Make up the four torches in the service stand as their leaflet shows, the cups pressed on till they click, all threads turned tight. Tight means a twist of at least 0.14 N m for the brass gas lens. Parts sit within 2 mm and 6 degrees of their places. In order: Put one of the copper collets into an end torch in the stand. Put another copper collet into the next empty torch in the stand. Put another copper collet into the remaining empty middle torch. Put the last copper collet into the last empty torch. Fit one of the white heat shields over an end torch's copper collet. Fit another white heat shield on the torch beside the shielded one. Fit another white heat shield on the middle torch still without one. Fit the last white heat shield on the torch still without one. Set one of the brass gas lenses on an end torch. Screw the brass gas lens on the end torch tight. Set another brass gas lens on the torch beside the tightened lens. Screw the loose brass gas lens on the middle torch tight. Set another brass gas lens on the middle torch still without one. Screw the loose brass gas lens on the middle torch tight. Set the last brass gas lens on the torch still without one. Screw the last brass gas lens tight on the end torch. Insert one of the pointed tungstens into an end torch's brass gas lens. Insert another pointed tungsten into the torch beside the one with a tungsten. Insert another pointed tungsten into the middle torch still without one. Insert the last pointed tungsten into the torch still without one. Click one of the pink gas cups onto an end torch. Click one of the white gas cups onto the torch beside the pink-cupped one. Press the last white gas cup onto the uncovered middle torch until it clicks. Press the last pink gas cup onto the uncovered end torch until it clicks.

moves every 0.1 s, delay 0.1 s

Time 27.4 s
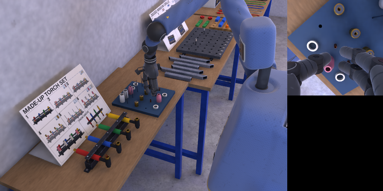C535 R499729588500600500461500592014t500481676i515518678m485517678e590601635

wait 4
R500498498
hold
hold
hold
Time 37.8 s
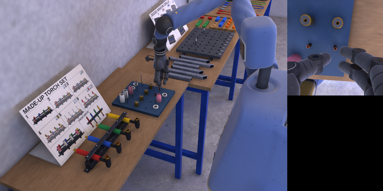C535 R512733613500600499543501590014t500481676i515517678m485517678e610620651

hold
hold
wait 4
R500498498
hold
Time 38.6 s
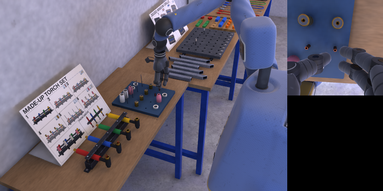C535 R512735613500600500543500590014t500481676i515517678m485517678e610620651

hold
hold
R500506499
R500513499
R500514499
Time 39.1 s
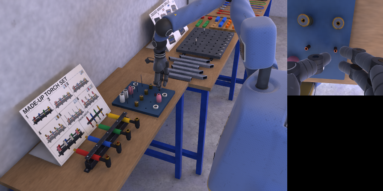C535 R512736613500600500543500590014t500481676i515517678m485517678e609620651

R500510498t500503500i500495500m500496500
R500505498t500504500i500494500m500495500
R500501498t500504500
Rt500504500i500494499m500495500
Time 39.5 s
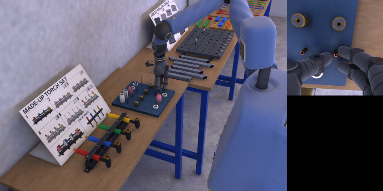C535 R512741613500600500543500590007t500484676i515513678m485514678e608623652

R501499499t500504500i500494499m500495500
Rt500504500i500495500m500495500
Rt500499500i500499500m500499500
Rt500502499i500498499m500499499
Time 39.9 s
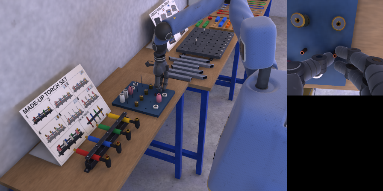C535 R512741613500600500543500590000t500487677i515509679m485509678e608623652

Rt500504498i500497498m500498499
R500498498
R500493498t500504498i500496498m500498499
R500487498t500503499
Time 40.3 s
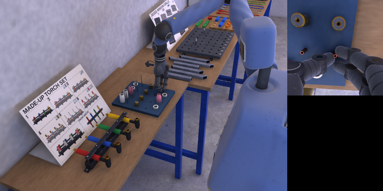C535 R512741613500600500543500590000t500488676i515509678m485507677e608623652

R500483498e506492497
R499480496
R494478485
R488477474501501500500
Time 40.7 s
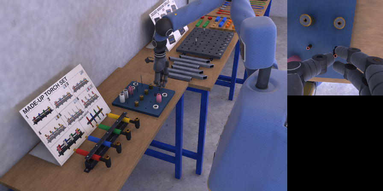C535 R512733611500600500543500590000t500488676i515509678m485506677e609620651

R483482462
R481487454501500500500e467483485
R479490451501500500500e464483483
R479489450501500501500e463484482
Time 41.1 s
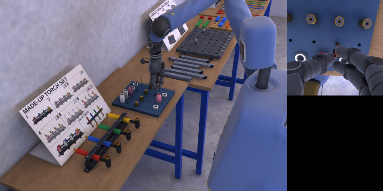C535 R505727595500600502543498590000t500488676i515509678m485506676e599612645

R479490451e463487482
R479490451500500500500e462488480
R479491451501501500500e462489478
R479491451e463489476
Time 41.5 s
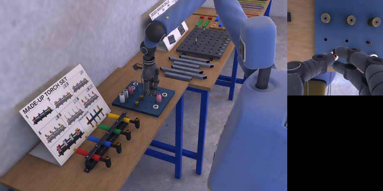C535 R496723574500600504544497590000t500488676i515509678m485506676e582605635

R479490450e464489475
R479490451500500501500
R479490451501500501500
R479491451
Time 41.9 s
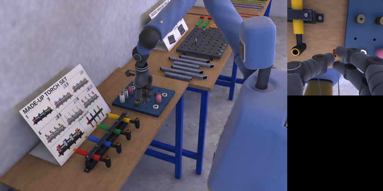C535 R488720554500600505544495590000t500488676i515509678m485506676e565599622

R479490450501500500500e466491467
R479490450e468491465
R480490451501500501500e469493465
R480491452e470495466
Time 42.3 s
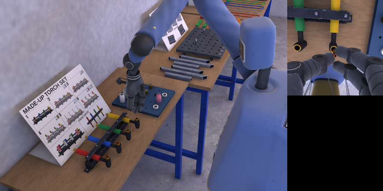C535 R479716532500600507544494589000t500488676i515509678m485506676e550594606

R481495455e471498467
R483501460500501500500
R490510476
R496515490500500501500
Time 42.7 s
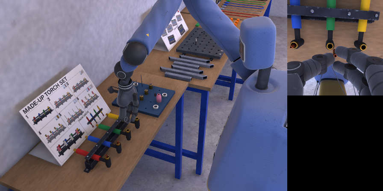C535 R472715515500600508545493589000t500488676i515509678m485506676e538593591

R501513499
R501508500
R501504499
hold
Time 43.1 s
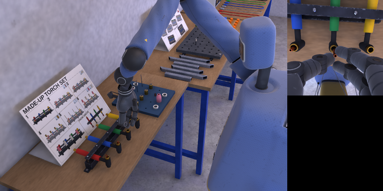C535 R472720514499600508545493589000t500488676i515509678m485506676e534596590

R500500498
hold
hold
hold
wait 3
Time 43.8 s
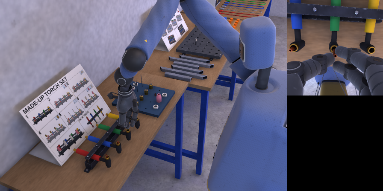C535 R471721514499600508545493589000t500488676i515509678m485506676e534596590

hold
R500505499499500498500
R500511500498500496500
R499513500498500497500
R500511499
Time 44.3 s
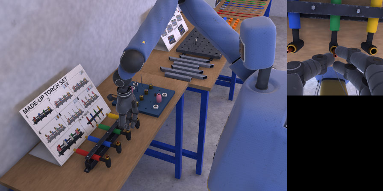C535 R471724514502600506545493589000t500488676i515509678m485506676e532598591

R501508498
R501506498
hold
hold
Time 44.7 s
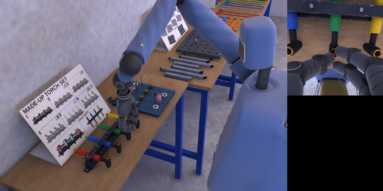C535 R471727514502600506545494589000t500488676i515509677m485506676e530601592

hold
R500501499t500501500i500498500
R500500499t500499500i500499500
R500499499t500498500i500502500m500502500
Rt500497500i500503500m500503500
Rt500497500i500505500m500505500
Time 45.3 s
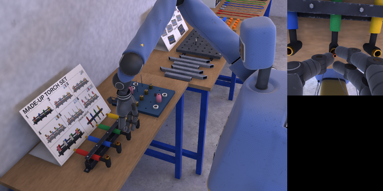C535 R471727514503600506545494589000t500487676i515509677m485506676e530601592

R501498498t500495500i500506500m500508501
R501491498t500497500m500507501
R501482499t500498500m500506501e509490498
R501473501500501500500i500502501e514485499
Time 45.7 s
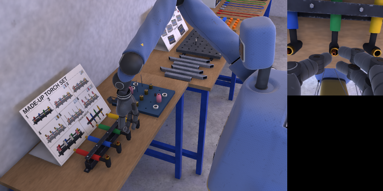C535 R471726514503600506545494589010t500482676i515515677m485514677e531600592

R504469506500502500500
R510478522500507500500
R516492538500511501500t500499500
R520502546499513501500
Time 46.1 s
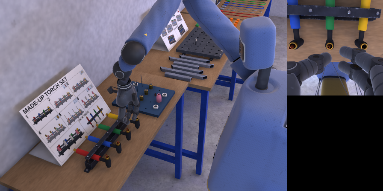C535 R473715519502600506549494587013t500482676i515517678m485517678e539595595

R521506547499514501500e531510540
R520507546500515500500e532509536
R520506545500514500500e532510535
R520507545500514501500e533513536
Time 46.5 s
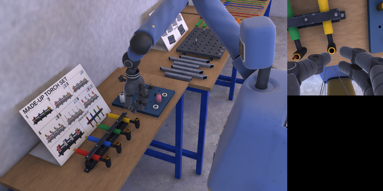C535 R481717539502600503566497575014t500481676i515517678m485517678e552598612

R521507546500514501500e535514534
R521507547500514500500e536515532
R520506547500514500500e537515530
R520506546500514500500e537515528
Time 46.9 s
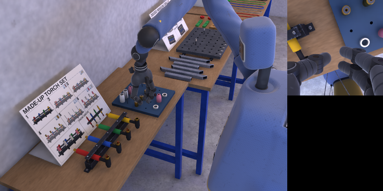C535 R489721560501600502580498560014t500481676i515517678m485517678e568604628

R521506545500514501500e538516527
R521507545501514501500e538517525
R520507545501514500500e537517523
R519506542500513500500e535517520
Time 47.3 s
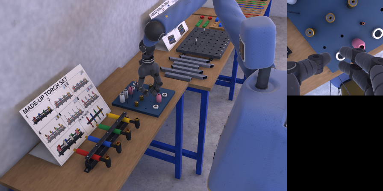C535 R497724581500600501591500542014t500481676i515517678m485517678e584610640

R516505537500511500500e532515517
R512506525500508500500e520512511
R506507513501504500500
R502504504501502500500
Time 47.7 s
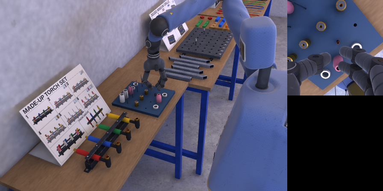C535 R504727597500600499596500527014t500481676i515517678m485517678e597616647

R501502500
hold
hold
hold
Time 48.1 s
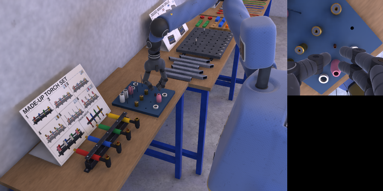C535 R504729598500600500597500525014t500481676i515517678m485517678e598618648

R500506499
R499515499
R499521499
R500521499
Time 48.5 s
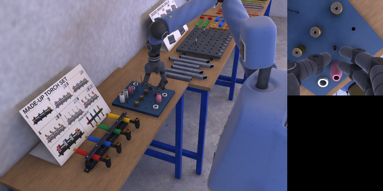C535 R504733598500600500597500525014t500481676i515517678m485517678e597619649

R501517499
R501511498t500503501i500495500m500497501
R501506498t500504501m500496501
Rt500504500i500494500m500496500
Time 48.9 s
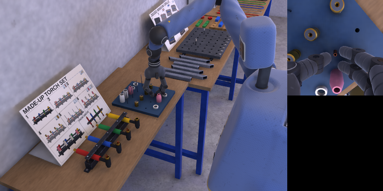C535 R504740598500600500597500525011t500482677i515515678m485516678e594624650

R500499499t500506500i500494500m500494500
Rt500506500i500494500m500494500
R500499499t500505500m500494500
Rt500501499i500498499m500499499
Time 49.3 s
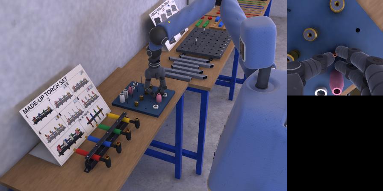C535 R504741598500600500597500525000t500488677i515510679m485509679e594624651

Rt500504497i500496497m500498498
Ri500495497
R500498499t500505498m500498499
R500493498e502496498
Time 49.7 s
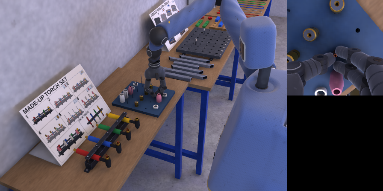C535 R504741598500600500597500525000t500489676i515510678m485507677e594624651

R500487498i500494498
R500483498
R500479498
R498471494501498500500
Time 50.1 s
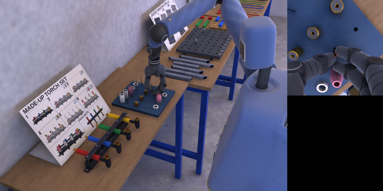C535 R504736598500600500597500525000t500489676i515510678m485506677e596621650

R496465487501495500500e499481489
R490470472501490499500e486478484
R485480458501485499500e471480481
R481487451502482499500e463481478
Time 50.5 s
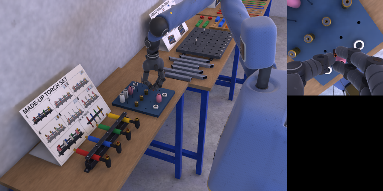C535 R501724590500600501594500535000t500489676i515510678m485506677e594614645

R481489450502481500500e463482477
R482489450501481500500e464484476
R482489450501481500500e464485474
R481489449501481500500e463486471
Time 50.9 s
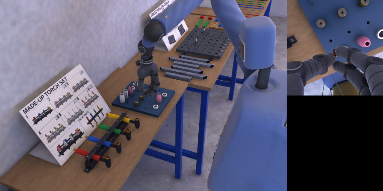C535 R494719569500600504580498559000t500489676i515510678m485506677e578604633

R482489450501481499500e464486470
R482489450501481499500e465486468
R482491450501481499500e466488467
R483494453501483499500e468491468
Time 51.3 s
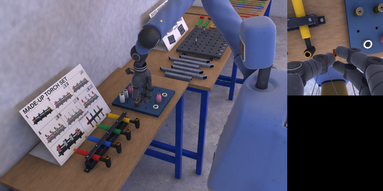C535 R487716551500600507563495577000t500489676i515510678m485506677e562597618

R486499460501485499500
R492508475501491500500
R497515490500496501500
R500514499
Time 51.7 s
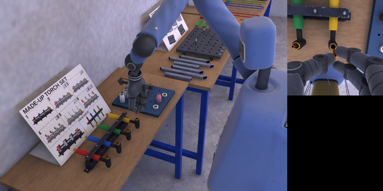C535 R482717534499600509545492589000t500489676i515510678m485506677e550594606

R501509500
R501504499
R500501498
hold
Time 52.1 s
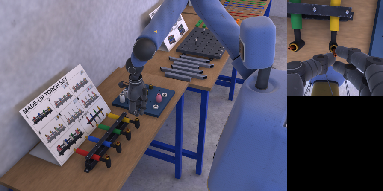C535 R482721534499600508545493589000t500489676i515510678m485506677e548597607

hold
hold
R501505499500500499500
R500511499
R500513499
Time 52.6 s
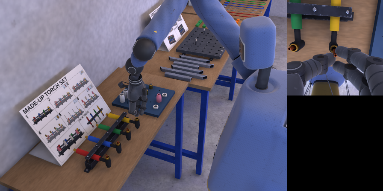C535 R482722534499600508545493589000t500489676i515510678m485506677e547597607

R500510499
R501507498
R501506498
hold
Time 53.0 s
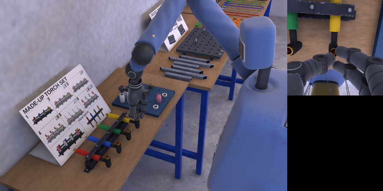C535 R482727534500600508545493589000t500489676i515510678m485506677e544600608

hold
hold
Rt500502499i500495498
Rt500501500i500498500
Rt500499500i500501500m500501500
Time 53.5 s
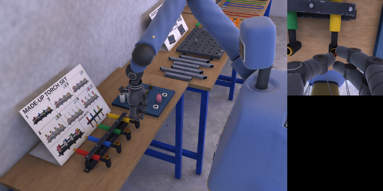C535 R482728534500600508545493589000t500489676i515510678m485506677e544601608

Rt500498500i500502500m500503500
Rt500496500i500504500m500504500
R500499499t500495500i500504500m500505500
Rt500492501i500506500m500508501
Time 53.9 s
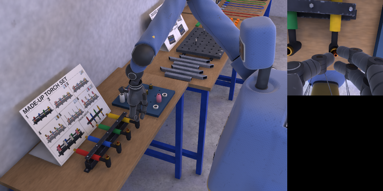C535 R482728534500600508545493589002t500487676i515513679m485509676e544601608

hold
Rt500497500m500505501
Rm500503501
Rt500501500
hold
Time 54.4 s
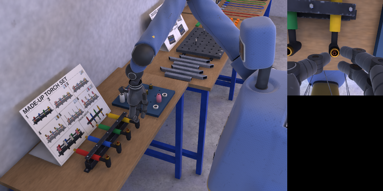C535 R482728534500600508545493589014t500481676i515518679m485517678e544601608

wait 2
R500498498i500499499
R500491498e503494496
R501483499501501500500
R503475502500503500500
R506474508499506500500
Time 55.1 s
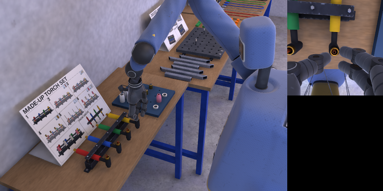C535 R481725534500600508545493589013t500481677i515517678m485517678e546598606

R514486522499514501500
R521502535498521501500
R524511541497525501500e534518540
R525513542498526501500e536519538
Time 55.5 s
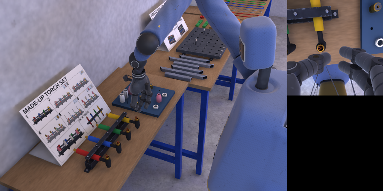C535 R487719543500600507561495579013t500481677i515517678m485517678e556598616

R525512540498526501500e537520537
R524512539498526501500e537522536
R522511536498524501500e535520530
R520511532499521500500
